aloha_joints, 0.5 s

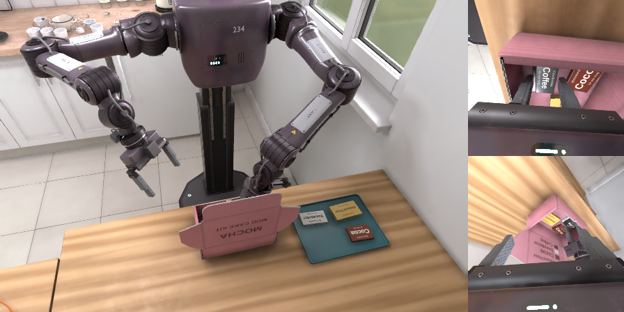R joints 58 83 -52 124 -68 5 81, 447 -257 221, 31 37 -88, -76 64 0, 110. L joints 77 15 -98 75 -63 -3 58, 504 -22 34, 0 -24 -97, 100 0 0, 41. Torso joints 815. Base. Camera 989 -203 849, -66 18 -73, 24 97 2
[1.337, 0.262, -1.710, 1.311, -1.108, -0.046, 1.017, 0.37, 1.009, 1.453, -0.914, 2.169, -1.188, 0.087, 1.418, 1.00, 0.815, 0.000, 0.000, 0.000]

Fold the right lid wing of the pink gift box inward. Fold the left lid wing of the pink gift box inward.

[1.332, 0.263, -1.709, 1.307, -1.107, -0.049, 1.012, 0.37, 0.964, 1.449, -0.871, 2.165, -1.189, 0.083, 1.412, 1.00, 0.865, 0.000, 0.000, 0.000]
